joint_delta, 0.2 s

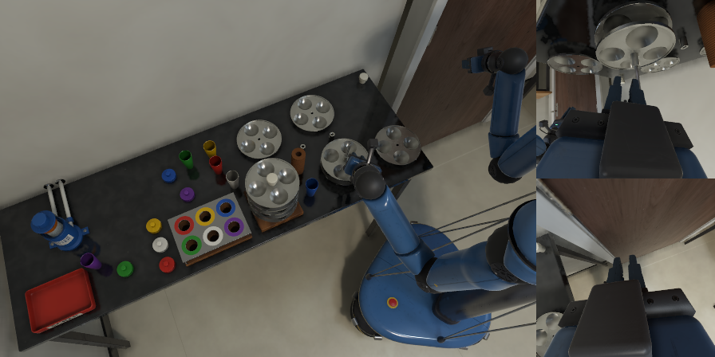R joints 46 -4 143 0 -99 -4, 354 -498 161, 45 -46 -76, -67 -74 5, 14. L joints -11 1 127 31 -93 125, 479 22 133, 39 -60 -70, 92 30 25, 18. Torso joints 678. Base. Camera 333 639 1234, 27 -33 -90, -81 -59 -3

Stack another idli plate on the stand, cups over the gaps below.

R500500500500500500500 L494477502518524405499 B500500500
